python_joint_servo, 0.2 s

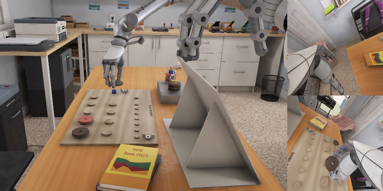R joints 86 76 -105 88 135 -33 -48, 674 -411 132, 1 -1 -100, 63 77 0, 49, tips 13 17 134, 26 83 136, 7 81 135, -12 47 60. L joints 62 65 -31 120 65 -98 57, 638 284 388, 0 0 -100, -100 0 0, 104, tips 9 10 133, 25 -112 135, 6 -113 135, -11 -113 131. Torso joints 653. Base. Camera 864 626 453, -27 -90 -34, -96 28 2
right.servo_j([1.499, 1.321, -1.835, 1.536, 2.348, -0.572, -0.840])
right.gripper.move(0.049)
right.move_thumb(0.013, 0.017, 0.134)
right.move_index(0.026, 0.083, 0.136)
right.move_middle(0.007, 0.081, 0.135)
right.move_ring(-0.012, 0.047, 0.060)
left.servo_j([1.079, 1.132, -0.535, 2.093, 1.143, -1.711, 0.999])
left.gripper.move(0.104)
left.move_thumb(0.009, 0.010, 0.133)
left.move_index(0.025, -0.112, 0.135)
left.move_middle(0.006, -0.113, 0.135)
left.move_ring(-0.011, -0.113, 0.131)
torso.move(0.653)
base.move(0.000, 0.000, 0.000)

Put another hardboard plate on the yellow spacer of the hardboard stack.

right.servo_j([1.527, 1.439, -1.821, 1.656, 2.374, -0.666, -0.947])
right.gripper.move(0.034)
right.move_thumb(0.014, 0.032, 0.132)
right.move_index(0.025, 0.074, 0.135)
right.move_middle(0.007, 0.074, 0.134)
left.servo_j([1.079, 1.131, -0.536, 2.093, 1.142, -1.711, 0.999])
